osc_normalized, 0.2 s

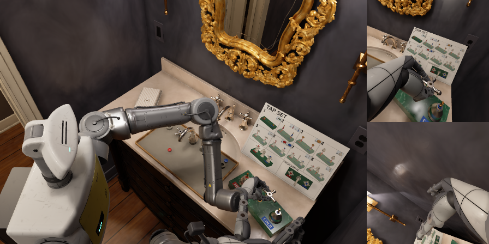R 583 -146 688, 50 85 -13, 86 -51 -3, 104, tips 9 -10 133, 25 112 135, 7 113 135, -11 113 131. L 742 171 175, 77 -9 -63, -13 -99 -1, 7, tips 16 -35 134, 17 -67 135, 7 -48 67, -11 -47 60. Base. Camera 402 -435 1288, -1 67 -74, 100 0 -1

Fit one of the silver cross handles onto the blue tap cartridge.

[0.000, -0.002, 0.000, 0.000, 0.000, 0.000, -1.00, 0.000, 0.000, 0.000, 0.000, 0.000, 0.000, 0.000, 0.000, 0.000, 0.000, 0.000, 0.000, 0.176, -0.159, -0.081, -0.008, 0.001, -0.082, 1.00, 0.000, 0.000, 0.000, 0.000, 0.000, 0.000, 0.000, 0.000, 0.000, 0.000, 0.000, 0.000, 0.000, 0.000, 0.000]
